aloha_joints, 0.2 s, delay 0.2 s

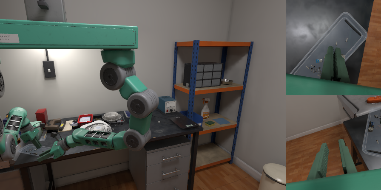R joints -43 -48 45 84 77 -49 116, 224 171 50, 9 91 -40, 100 -10 0, 26. L joints 6 -36 63 69 63 -123 122, 374 195 26, -5 -35 -94, -99 13 0, 3. Torso joints 285. Base. Camera -690 -82 623, 90 -35 -27, -36 -93 0
[0.109, -0.633, 1.092, 1.196, 1.100, -2.155, 2.121, 0.03, -0.746, -0.833, 0.781, 1.462, 1.352, -0.860, 2.029, 0.25, 0.285, 0.000, 0.000, 0.000]

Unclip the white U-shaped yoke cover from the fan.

[-0.208, -0.652, 1.056, 1.270, 0.515, -2.085, 2.331, 0.00, -0.747, -0.833, 0.782, 1.462, 1.350, -0.858, 2.030, 0.25, 0.285, 0.000, 0.000, 0.000]
